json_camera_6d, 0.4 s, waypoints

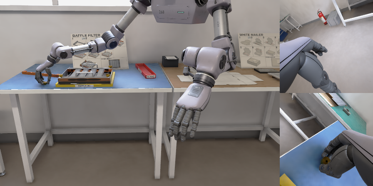R -586 -66 1413, -1 94 34, -95 10 -29, 18, tips 15 28 124, 22 61 125, 5 63 125, -12 56 122, -30 57 109. L 139 105 706, -1 94 34, 67 -25 70, 96, tips 15 12 123, 26 -105 124, 5 -106 125, -16 -106 122, -40 -102 103. Base. Camera 1225, 1 -94 -34
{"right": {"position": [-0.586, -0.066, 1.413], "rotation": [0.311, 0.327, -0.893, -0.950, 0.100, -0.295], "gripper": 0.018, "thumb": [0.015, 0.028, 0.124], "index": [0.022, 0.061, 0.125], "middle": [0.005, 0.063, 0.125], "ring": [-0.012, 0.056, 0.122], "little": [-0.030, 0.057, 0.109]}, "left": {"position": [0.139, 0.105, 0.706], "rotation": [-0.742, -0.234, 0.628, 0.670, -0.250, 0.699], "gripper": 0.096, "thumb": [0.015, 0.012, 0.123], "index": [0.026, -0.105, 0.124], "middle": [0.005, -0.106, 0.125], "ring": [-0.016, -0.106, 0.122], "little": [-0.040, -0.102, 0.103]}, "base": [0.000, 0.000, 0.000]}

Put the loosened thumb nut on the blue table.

{"right": {"position": [-0.586, -0.066, 1.413], "rotation": [0.311, 0.326, -0.893, -0.950, 0.100, -0.295], "gripper": 0.021, "thumb": [0.015, 0.027, 0.124], "index": [0.022, 0.063, 0.125], "middle": [0.005, 0.065, 0.125], "ring": [-0.012, 0.058, 0.122], "little": [-0.030, 0.059, 0.109]}, "left": {"position": [0.139, 0.105, 0.706], "rotation": [-0.742, -0.234, 0.628, 0.670, -0.250, 0.699], "gripper": 0.096, "thumb": [0.015, 0.012, 0.123], "index": [0.026, -0.105, 0.124], "middle": [0.005, -0.106, 0.125], "ring": [-0.016, -0.106, 0.122], "little": [-0.040, -0.102, 0.103]}, "base": [0.000, 0.000, 0.000]}
